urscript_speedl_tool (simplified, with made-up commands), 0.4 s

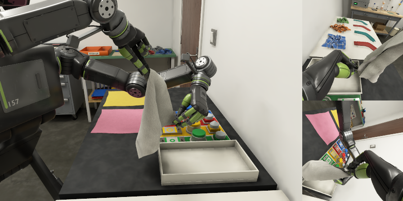R -22 155 604, 55 84 2, -4 0 100, 0, tips 14 39 126, 25 49 125, 7 52 127, -10 41 60, -21 41 54. L 78 331 610, -67 74 -13, -31 -12 94, 0, tips 14 -41 125, 24 -49 125, 5 -47 126, -10 -43 56, -22 -42 51. Base. Camera 494, -1 38 92, 100 2 0

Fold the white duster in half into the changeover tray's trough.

right: speedl(in_tool([0.000, 0.000, 0.000, 0.00, 0.00, 0.00]), a=5)
right: rq_move(255)
right: set_thumb([0.000, 0.000, 0.000])
right: set_index([0.000, 0.000, 0.000])
right: set_middle([0.000, 0.000, 0.000])
right: set_ring([0.000, 0.000, 0.000])
right: set_little([0.000, 0.000, 0.000])
left: speedl(in_tool([-0.007, -0.004, -0.036, 0.00, 0.00, 0.00]), a=5)
left: rq_move(254)
left: set_thumb([0.000, 0.000, 0.000])
left: set_index([0.000, 0.000, 0.000])
left: set_middle([0.000, 0.000, 0.000])
left: set_ring([0.000, 0.000, 0.000])
left: set_little([0.000, 0.000, 0.000])
set_base([0.000, 0.000, 0.000])
